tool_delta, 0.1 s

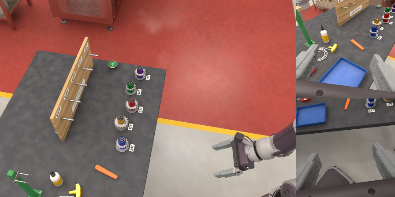R 272 956 397, -71 70 5, 8 1 100, 94. L -55 994 158, -46 33 82, 88 26 39, 94. Base. Camera 1252, 2 82 57, 100 -3 0

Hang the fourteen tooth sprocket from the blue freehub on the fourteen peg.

R499502500500500500500 L500501502500500500500 B516475500
